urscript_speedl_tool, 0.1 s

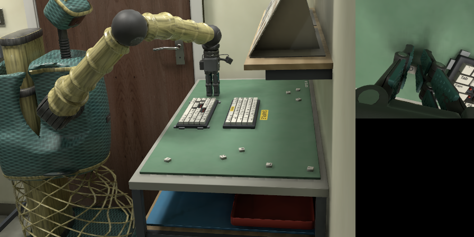R 107 565 1945, 0 100 0, -20 0 -98, 16. Base. Camera 600, -2 33 94, 100 7 0

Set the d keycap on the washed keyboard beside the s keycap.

speedl(in_tool([-0.008, 0.132, -0.108, 0.00, 0.00, 0.00]), a=5)
rq_move(233)
set_base([0.000, 0.000, 0.00])
